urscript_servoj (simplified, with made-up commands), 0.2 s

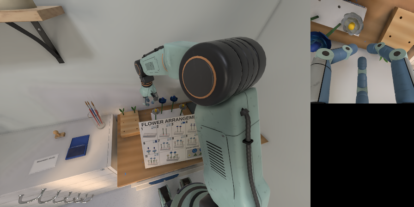R joints -12 20 90 -7 60 -58, 508 90 1031, 5 -6 -100, 29 96 -5, 20, tips 0 -18 146, 16 9 146, -16 9 146. Torso joints 259. Base. Camera 51 187 1509, 66 -20 -72, -28 -96 0
servoj([-0.2120, 0.3535, 1.5672, -0.1223, 1.0385, -1.0110])
rq_move(219)
set_thumb([0.000, -0.018, 0.146])
set_index([0.016, 0.009, 0.146])
set_middle([-0.016, 0.009, 0.146])
set_torso([0.259])
set_base([0.000, 0.000, 0.0000])

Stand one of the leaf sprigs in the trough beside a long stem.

servoj([-0.2619, 0.3684, 1.5310, -0.1749, 1.0393, -1.0943])
set_middle([-0.015, 0.010, 0.146])
